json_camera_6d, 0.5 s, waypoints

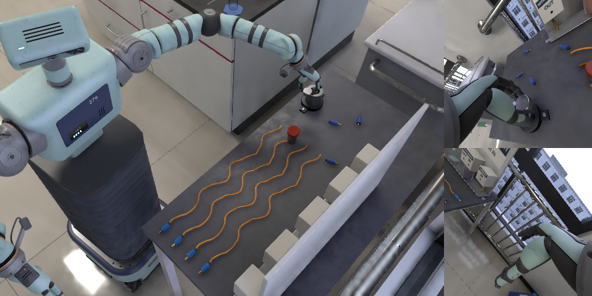R -396 326 941, 0 56 83, 79 50 -34, 81, tips 13 -10 103, 18 89 104, 3 90 105. L 315 -212 1502, 0 57 82, -97 -19 13, 27, tips 13 -19 105, 20 -59 105, 6 -59 105. Base. Camera 2042, 0 -56 -83
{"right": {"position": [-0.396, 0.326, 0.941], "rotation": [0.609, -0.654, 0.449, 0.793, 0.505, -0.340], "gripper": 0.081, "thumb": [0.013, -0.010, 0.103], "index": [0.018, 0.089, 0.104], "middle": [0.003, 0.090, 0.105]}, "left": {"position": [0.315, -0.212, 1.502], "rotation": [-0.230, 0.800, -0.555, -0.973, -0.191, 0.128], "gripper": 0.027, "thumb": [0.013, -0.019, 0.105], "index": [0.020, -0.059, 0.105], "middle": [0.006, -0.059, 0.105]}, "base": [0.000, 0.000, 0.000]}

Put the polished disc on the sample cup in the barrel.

{"right": {"position": [-0.396, 0.325, 0.941], "rotation": [0.609, -0.654, 0.449, 0.793, 0.505, -0.341], "gripper": 0.081, "thumb": [0.013, -0.010, 0.103], "index": [0.018, 0.089, 0.104], "middle": [0.003, 0.090, 0.105]}, "left": {"position": [0.357, -0.240, 1.541], "rotation": [-0.179, 0.814, -0.553, -0.984, -0.149, 0.100], "gripper": 0.013, "thumb": [0.014, -0.033, 0.101], "index": [0.019, -0.052, 0.103], "middle": [0.005, -0.052, 0.103]}, "base": [0.000, 0.000, 0.000]}
